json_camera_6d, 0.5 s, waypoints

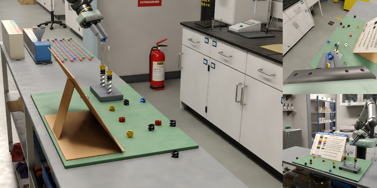R -163 -241 1956, 56 82 -12, -54 25 -80, 21. Base. Camera 661, 1 -95 -32
{"arm": {"position": [-0.163, -0.241, 1.956], "rotation": [0.623, -0.516, -0.587, -0.543, 0.254, -0.800], "gripper": 0.021}, "base": [0.000, 0.000, 0.000]}

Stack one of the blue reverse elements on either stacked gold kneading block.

{"arm": {"position": [-0.157, -0.254, 1.975], "rotation": [0.641, -0.524, -0.561, -0.499, 0.270, -0.823], "gripper": 0.000}, "base": [0.000, 0.000, 0.000]}
